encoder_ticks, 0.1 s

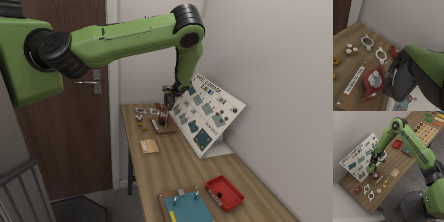R joints -44 123 103 14 93, 481 -349 109, 0 0 -100, 78 63 0, 3, tips 17 34 106, 18 59 107, 7 45 63, -10 43 56. Torso joints 721. Base. Camera -287 -607 533, 83 28 -47, 38 -92 12
1544,3444,3220,2205,3102,3,17,34,106,18,59,107,7,45,63,-10,43,56,721,0,0,2048

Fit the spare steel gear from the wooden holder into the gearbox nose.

1543,3445,3219,2204,3102,0,17,38,104,19,53,104,7,45,63,-10,43,55,720,0,0,2048
